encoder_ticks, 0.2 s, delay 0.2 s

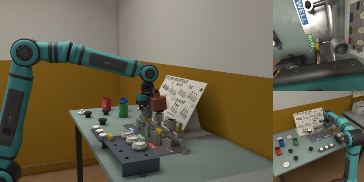R joints 6 10 95 0 75 77, 745 -67 89, 0 0 -100, 99 12 0, 11. Camera 380 -1315 439, 24 96 -16, 97 -24 0
2112,2156,3134,2048,2901,2928,11

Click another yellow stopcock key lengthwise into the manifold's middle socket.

2112,2158,3146,2047,2886,2928,1
